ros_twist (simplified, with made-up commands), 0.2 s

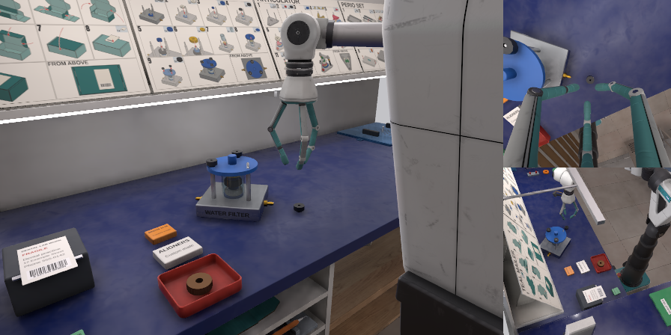R 504 -283 135, 0 0 -100, -86 -50 0, 38, tips 0 -25 200, 22 13 199, -21 13 200. Base. Camera -56 272 408, 75 -56 -35, -60 -80 -2

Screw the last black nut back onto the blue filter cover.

twist: {linear: {x: -0.013, y: -0.012, z: -0.197}, angular: {x: -0.03, y: 0.01, z: 1.84}}
gripper: {position: 0.037}
thumb: {thumb_x: 0.000, thumb_y: 0.000, thumb_z: 0.000}
index: {index_x: 0.000, index_y: 0.000, index_z: 0.000}
middle: {middle_x: 0.000, middle_y: 0.000, middle_z: 0.000}
cmd_vel: {linear: {x: 0.000, y: 0.000}, angular: {z: 0.00}}
